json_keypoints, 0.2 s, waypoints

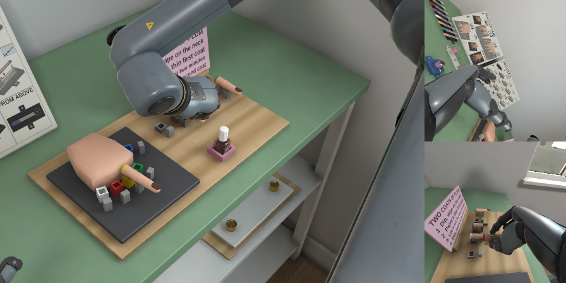R 487 -338 103, 38 -29 -88, -56 -83 4, 1, tips 16 34 123, 25 60 125, 6 44 63, -13 42 57. L 442 168 267, 48 -86 15, -86 -43 28, 96, tips 17 13 122, 29 -106 123, 6 -107 125, -18 -107 121. Base. Camera 133 280 702, 31 -65 -69, -87 -49 8
{"right": {"points": [442.0, -302.3, 208.5, 493.3, -328.7, 102.7, 481.4, -346.5, 103.6], "thumb": [15.6, 34.0, 123.2], "index": [24.7, 59.8, 124.7], "middle": [5.6, 44.1, 63.3], "ring": [-13.5, 42.3, 57.1]}, "left": {"points": [383.9, 272.0, 249.5, 392.0, 143.3, 283.1, 491.5, 193.4, 250.9], "thumb": [16.8, 12.6, 122.0], "index": [29.1, -106.0, 123.5], "middle": [5.6, -106.9, 124.6], "ring": [-18.0, -107.0, 121.0]}, "base": [0.0, 0.0, 0.000]}

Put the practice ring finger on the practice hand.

{"right": {"points": [439.4, -248.7, 208.4, 489.8, -276.6, 102.6, 478.4, -293.0, 103.4], "thumb": [20.6, 48.0, 118.2], "index": [23.6, 44.8, 118.7], "middle": [5.6, 45.1, 63.3], "ring": [-13.5, 43.3, 56.1]}, "left": {"points": [383.5, 271.7, 249.3, 391.5, 143.0, 282.9, 491.1, 193.1, 250.7]}}
